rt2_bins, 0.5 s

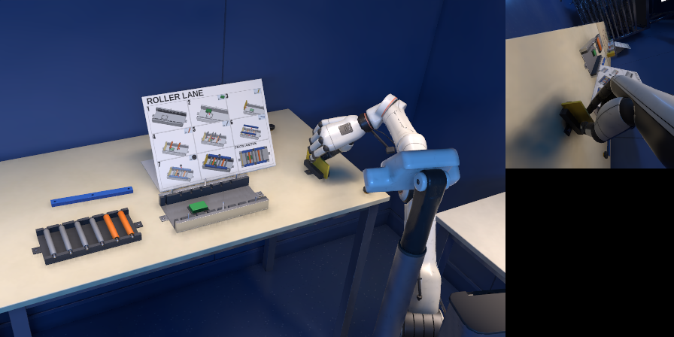R 762 53 56, 49 24 -84, -30 95 10, 10, tips 21 45 176, 22 89 179, 9 62 105, -14 57 94, -31 55 84. Base. Camera -768 633 1054, 81 -19 -55, -18 -98 7

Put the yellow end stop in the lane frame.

0 128 128 128 128 128 128 255 128 132 128 129 121 128 128 128 128 128 128 128 128 128 128 128 128 128
